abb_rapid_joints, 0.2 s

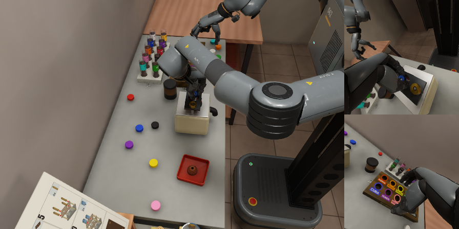R joints 45 100 -68 140 37 -50 79, 489 -260 997, 1 0 -100, 100 -1 1, 73, tips 17 2 123, 28 91 125, 6 91 125, -13 40 67. L joints 81 53 -81 96 127 -66 -73, 505 50 976, -1 2 -100, 53 85 1, 15, tips 19 -30 124, 25 -59 124, 6 -63 125, -14 -43 56. Torso joints 703. Base. Camera 473 716 1642, 12 -64 -76, -99 -16 -2
T_ROB_R: MoveAbsJ [44.8,99.8,-67.9,140.5,37.2,-50.2,79.0], vmax, fine, tool0;
T_ROB_R: g_MoveTo 72.6;
T_ROB_R: Set_thumb [16.8,1.9,123.5];
T_ROB_R: Set_index [27.6,90.6,124.7];
T_ROB_R: Set_middle [5.6,91.3,124.7];
T_ROB_R: Set_ring [-13.1,40.3,66.7];
T_ROB_L: MoveAbsJ [80.6,52.8,-81.4,96.1,127.1,-65.8,-73.5], vmax, fine, tool0;
T_ROB_L: g_MoveTo 14.7;
T_ROB_L: Set_thumb [18.7,-30.2,123.6];
T_ROB_L: Set_index [24.6,-59.5,124.3];
T_ROB_L: Set_middle [5.6,-63.4,125.0];
T_ROB_L: Set_ring [-13.6,-43.0,56.3];
Set_torso [703.5];
Set_base [0.0,0.0,0.0];

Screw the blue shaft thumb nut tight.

T_ROB_R: MoveAbsJ [44.8,99.7,-67.9,140.2,37.4,-49.9,78.8], vmax, fine, tool0;
T_ROB_R: g_MoveTo 72.9;
T_ROB_R: Set_thumb [17.1,1.8,123.5];
T_ROB_R: Set_index [27.6,91.2,124.6];
T_ROB_R: Set_middle [5.6,91.8,124.7];
T_ROB_R: Set_ring [-13.3,40.3,66.8];
T_ROB_L: MoveAbsJ [80.6,45.4,-79.3,87.4,127.4,-79.3,-88.7], vmax, fine, tool0;
T_ROB_L: g_MoveTo 0.3;
T_ROB_L: Set_thumb [14.9,-44.7,119.4];
T_ROB_L: Set_index [23.8,-53.3,122.8];
T_ROB_L: Set_middle [5.6,-55.9,121.9];
T_ROB_L: Set_ring [-13.5,-43.1,56.3];
